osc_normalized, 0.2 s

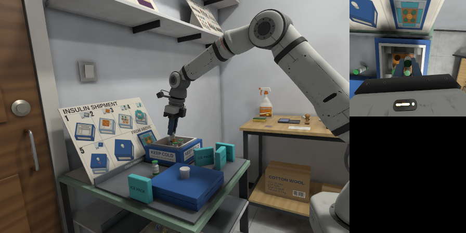R 657 -241 120, 24 -3 -97, -12 -99 0, 19. Camera 331 578 333, 35 -92 -17, -94 -34 -7

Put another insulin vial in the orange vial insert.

[0.002, -0.004, -0.010, 0.000, 0.000, 0.000, 0.99]
